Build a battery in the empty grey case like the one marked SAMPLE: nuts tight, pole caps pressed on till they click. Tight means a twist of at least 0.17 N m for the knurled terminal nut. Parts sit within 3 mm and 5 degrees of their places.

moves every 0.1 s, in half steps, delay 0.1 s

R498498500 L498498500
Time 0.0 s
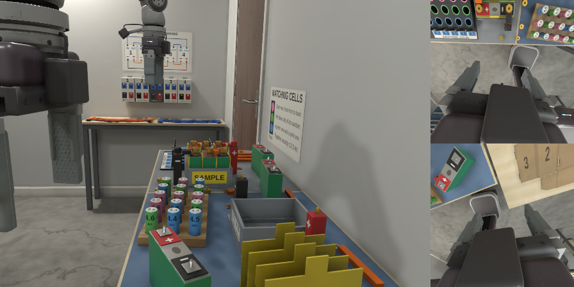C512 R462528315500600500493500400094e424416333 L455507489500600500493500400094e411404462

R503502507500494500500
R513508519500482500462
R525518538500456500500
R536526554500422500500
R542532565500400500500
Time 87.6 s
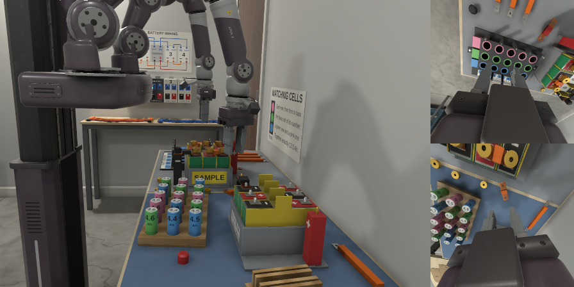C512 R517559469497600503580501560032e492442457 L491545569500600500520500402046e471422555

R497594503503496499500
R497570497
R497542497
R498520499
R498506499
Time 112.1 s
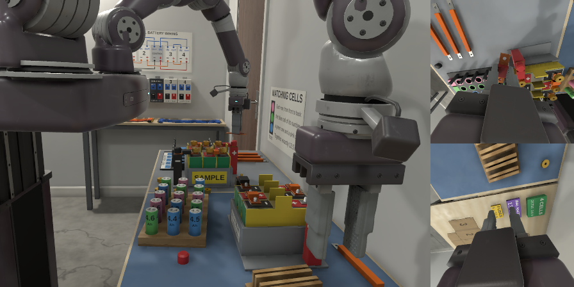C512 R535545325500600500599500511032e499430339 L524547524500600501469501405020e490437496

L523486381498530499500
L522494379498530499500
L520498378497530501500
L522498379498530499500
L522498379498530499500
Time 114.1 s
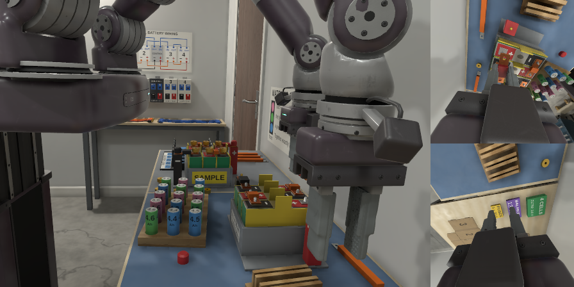C512 R536545325500600500599500511032e499430339 L548547397499600501401500483020e502445421

L508522448496514499500
L503522476497508497500
L500512494
L498502499500500500500
L497498501
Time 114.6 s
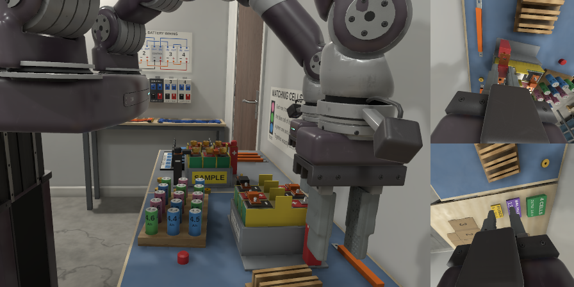C512 R536545325500600500599500511032e499430339 L550551389500600500400500490020e503451417

hold
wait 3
L499498504
hold
L497498503
hold
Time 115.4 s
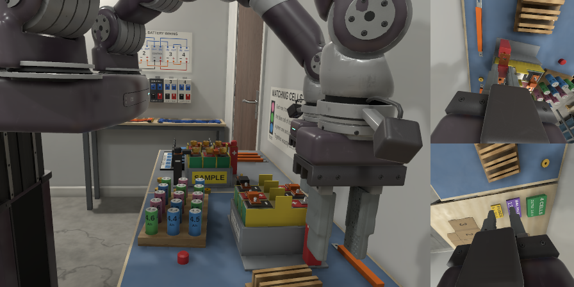C512 R536545325500600500599500511032e499430339 L550551390500600500401500490020e503451417

hold
L497506503
L497518503500502500500
L499526502
L499526502
L497522503
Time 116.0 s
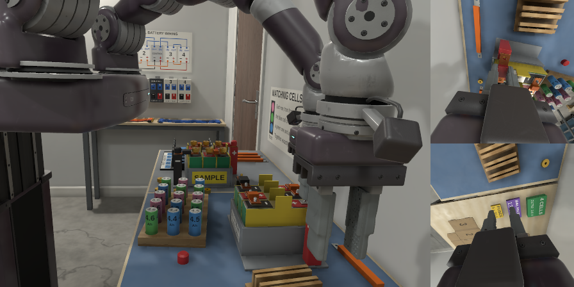C512 R536545325500600500599500511032e499430339 L550556390500600500400500491020e504455416

L497516503
L497508501
hold
hold
L497498503500500500512
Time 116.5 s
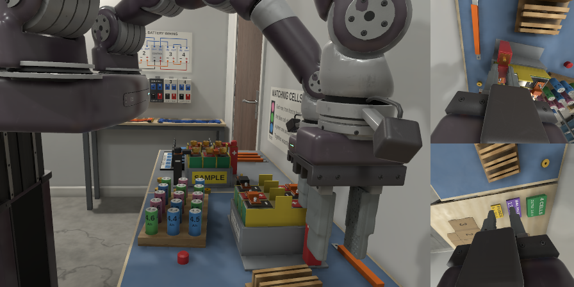C512 R536545325500600500599500511032e499430339 L550559390500600500400500491020e504456416

hold
hold
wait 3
R483498514 L499482502
R468498528 L499466504500498500497
R445496548 L501460511500486500500
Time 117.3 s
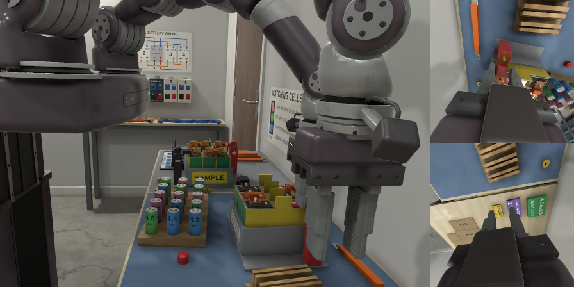C512 R534545326500600500599500511032e498429341 L550556390500600500400500491032e504454417

R426496561500502500500 L501464515500468500500
R429496559500514500500 L503472518500436500500
R437498551500524500500 L503480518500406500500
R454498538502522501500 L505486518500392500500
R471498524502514501500 L505488518500392500500
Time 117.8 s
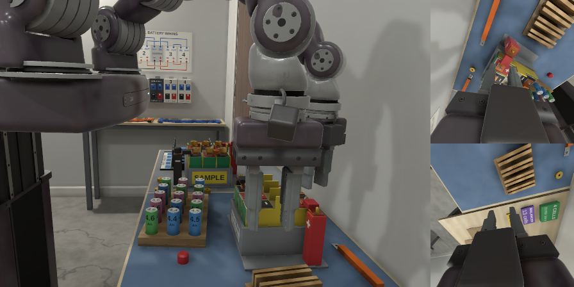C512 R517545341501600499600499499032e491423348 L551549394500600500421500439029e504449420

R486500512 L505488523500404500500
R494498505499502502500 L507490530500420500500
L513494544500454500500
R497498501500500500500 L520496563500484500500
L527498586
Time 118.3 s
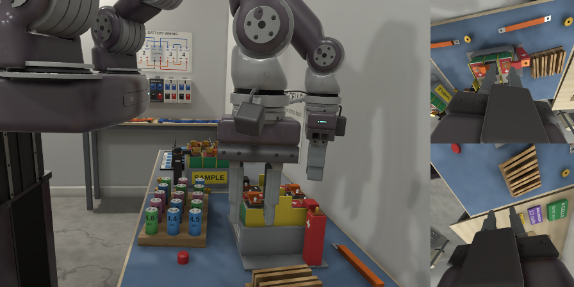C512 R515545342500600500600500495032e491423349 L554547402500600500477500403029e505447426

L532504605
R499498504 L531522602
L527544586501500498500
L518574562
L508594534
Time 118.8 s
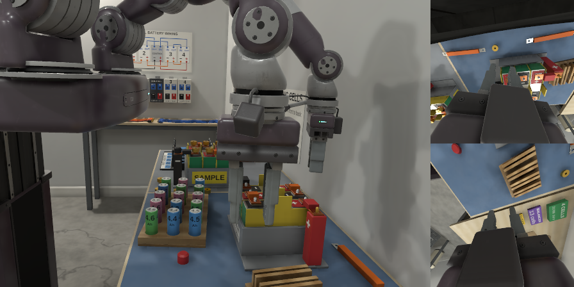C512 R515545343500600500600500495032e491423349 L563554427500600500478500402029e512454439

L501598515
L499586504
L496564501
L496536499
L498516499
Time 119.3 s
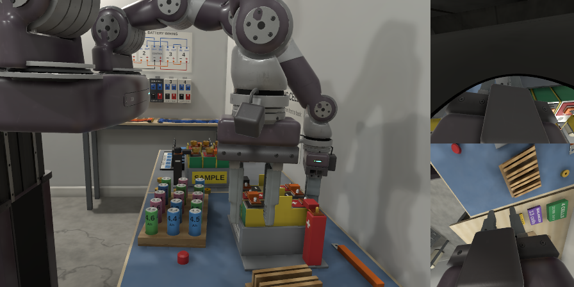C512 R515545343500600500600500495032e491423349 L564576430500600500478500402029e515470439

hold
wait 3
L498498499
hold
R497498503 L498498499
hold
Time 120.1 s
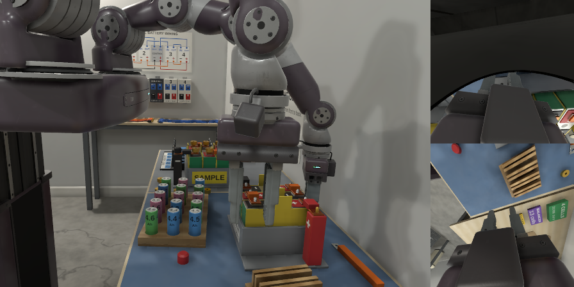C512 R515545343500600500600500495032e491423349 L564577430500600500478500403029e515471439

hold
hold
L500512500
L504526499
L502528501
L499522502
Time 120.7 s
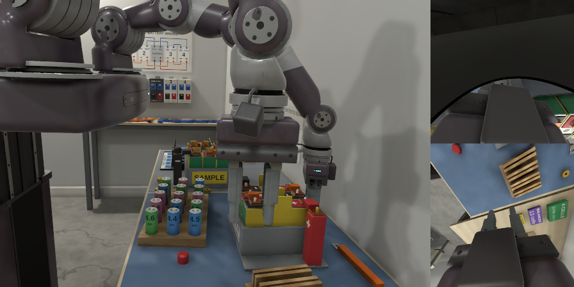C512 R515545343500600500600500495032e491423349 L565581429500600500478500403029e516476439

L499512502
hold
hold
L498498499500500500471
hold
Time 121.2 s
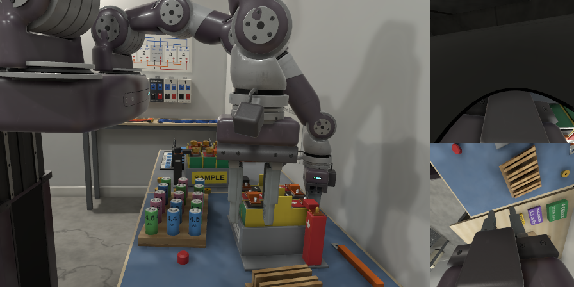C512 R515545343500600500600500495032e491423349 L565584430500600500478500403029e516478439

hold
L497498501
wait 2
L497480501
L497458501
L499426502
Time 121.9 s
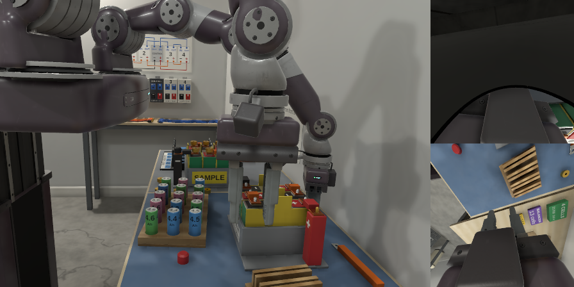C512 R515545343500600500600500495032e491423349 L565581429501600500478500403021e515474439

L497398501
L494380498
L487382496
L463398490
L442422484
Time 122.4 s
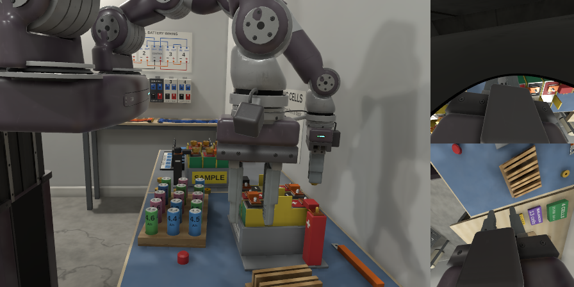C512 R515545343500600500600500495032e491423349 L563554429501600500478500403021e510448439

L435450481499498502500
L436474482499492502500
L444490484499458502500
L450496484499422502500
L456498488499402502500
